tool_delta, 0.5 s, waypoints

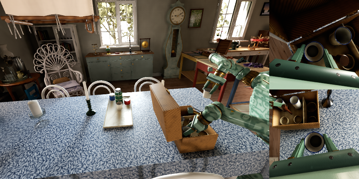R 520 434 827, -48 87 -13, -26 0 97, 56. L 293 559 568, -43 86 28, 54 0 84, 57. Base. Camera 683, -1 44 90, 100 3 0

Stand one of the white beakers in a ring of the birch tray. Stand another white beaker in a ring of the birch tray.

R500500500500500500494 L501500496500500500515 B500500500
